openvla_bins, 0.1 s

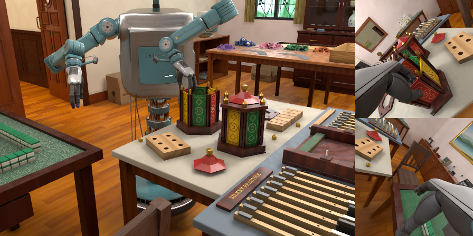R -403 -71 1354, 1 94 35, 11 34 -93, 96, tips 15 -12 123, 21 106 124, 4 106 125. L 39 -114 1451, 4 94 33, -77 -18 61, 17, tips 15 -31 124, 21 -63 125, 4 -62 125. Base. Camera 544, -1 -94 -34

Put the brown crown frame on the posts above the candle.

128 128 128 128 128 128 255 128 128 128 128 128 128 128 128 128 128 124 127 128 128 128 47 128 128 128 128 128 128 128 128 128 128 128 128
